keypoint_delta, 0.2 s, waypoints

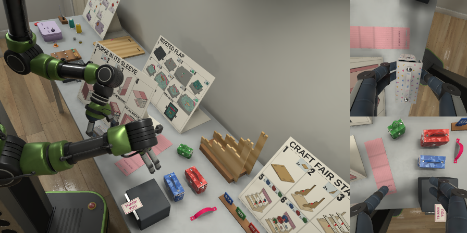R -33 717 542, 22 96 14, 57 -2 -82, 85, tips 0 -51 146, 12 50 147, -12 50 147. L -200 749 659, 14 98 -17, -76 0 -65, 36, tips 0 27 145, 12 -27 147, -12 -27 147. Base. Camera 1725, 6 69 73, 100 -9 0

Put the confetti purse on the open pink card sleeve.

R499500500498500504504499497t500500500i500500500m500500500 L499500500512500510490500491t500484496i500514496m500514496 B534460519
